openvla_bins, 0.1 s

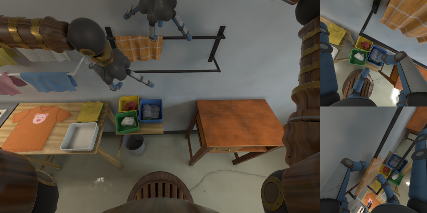R -10 -341 556, -1 9 100, -33 94 -9, 44, tips 0 -32 179, 144 0 160, 0 32 179, -146 0 158. L -177 -137 585, -1 10 99, 29 -95 10, 44, tips 0 32 178, 146 0 157, 0 -32 179, -146 0 158. Base. Head 0 55. Camera 860, 0 -58 -82

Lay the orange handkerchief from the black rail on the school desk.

128 128 128 128 128 128 57 128 128 128 128 128 128 128 128 128 128 128 128 124 115 118 129 128 130 58 128 128 128 128 128 128 128 128 128 128 128 128 128 128 128 128 128
